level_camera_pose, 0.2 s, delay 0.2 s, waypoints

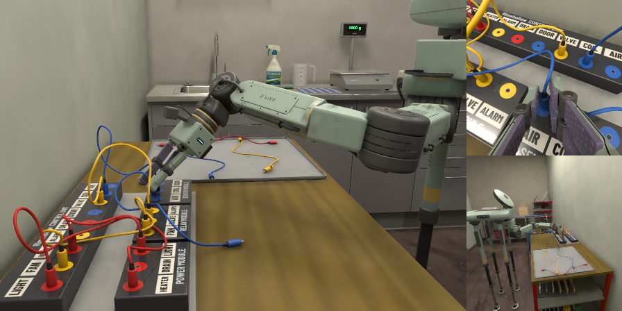R -163 274 797, -63 69 -36, -49 0 87, 13. Base. Camera 357, 0 27 96, 100 0 0
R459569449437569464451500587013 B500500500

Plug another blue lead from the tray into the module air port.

R461568450437569464451500587011
